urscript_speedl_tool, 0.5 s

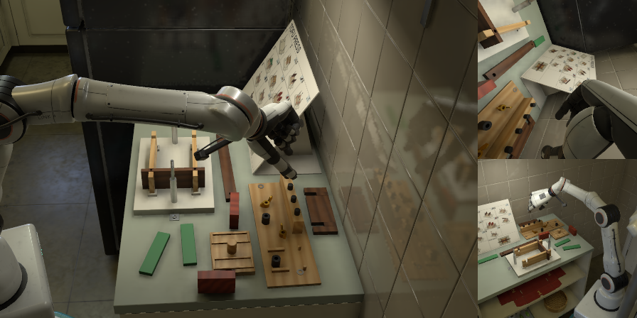R 141 769 963, 61 79 2, -2 -1 100, 38, tips 22 25 176, 22 107 178, 9 62 106, -14 57 94, -30 55 84. Base. Camera 950, 2 62 78, 100 -3 0

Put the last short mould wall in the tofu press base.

speedl(in_tool([-0.035, 0.022, 0.200, -0.03, 0.11, -0.01]), a=5)
rq_move(183)
set_thumb([0.000, 0.000, 0.000])
set_index([0.000, 0.000, 0.000])
set_middle([0.000, 0.000, 0.000])
set_ring([0.000, 0.000, 0.000])
set_little([0.000, 0.000, 0.000])
set_base([0.000, 0.000, 0.000])
